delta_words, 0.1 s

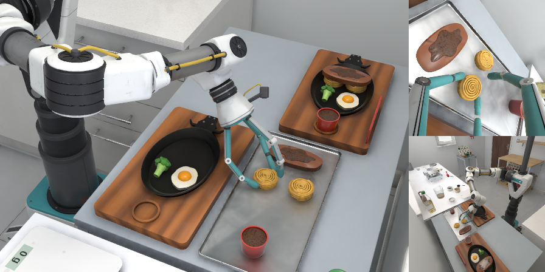R 150 879 852, 49 74 -46, -32 -34 -89, 58, tips 0 -36 200, 29 17 199, -32 21 200. Base. Camera 1763, 0 67 75, 100 0 0

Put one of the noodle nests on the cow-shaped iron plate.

R right 0 close 16t500504498i497498499m507492498 B500500500
